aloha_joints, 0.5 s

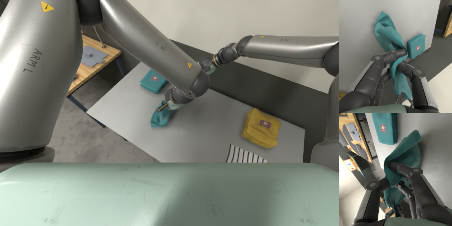R joints 97 37 -124 76 -21 32 -97, 688 -136 1121, 18 65 -74, -38 -64 -66, 0, tips 0 3 140, 23 -7 142, 0 16 150, -23 -8 140. L joints 114 -10 -122 109 -72 -7 61, 485 0 1123, 44 22 -87, 70 52 48, 0, tips 0 1 143, 23 12 141, 0 -13 150, -23 9 142. Torso joints 936. Base. Head 0 60. Camera 123 -2 1645, 49 0 -87, 0 -100 0
[1.994, -0.177, -2.134, 1.910, -1.250, -0.119, 1.065, 0.00, 0.000, 0.001, 0.143, 0.023, 0.012, 0.141, 0.000, -0.013, 0.150, -0.023, 0.009, 0.142, 1.698, 0.646, -2.160, 1.319, -0.371, 0.559, -1.690, 0.00, 0.000, 0.003, 0.140, 0.023, -0.007, 0.142, 0.000, 0.016, 0.150, -0.023, -0.008, 0.140, 0.936, 0.000, 0.000, 0.000, 0.001, 1.050]

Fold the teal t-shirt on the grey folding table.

[1.927, -0.238, -2.131, 1.845, -1.267, -0.128, 1.103, 0.00, 0.000, -0.017, 0.131, 0.023, 0.012, 0.141, 0.000, 0.010, 0.140, -0.023, 0.012, 0.140, 1.667, 0.694, -2.174, 1.341, -0.347, 0.545, -1.722, 0.00, 0.000, 0.015, 0.133, 0.023, -0.006, 0.141, 0.000, -0.008, 0.140, -0.023, -0.007, 0.141, 0.935, 0.000, 0.000, 0.000, 0.002, 1.047]
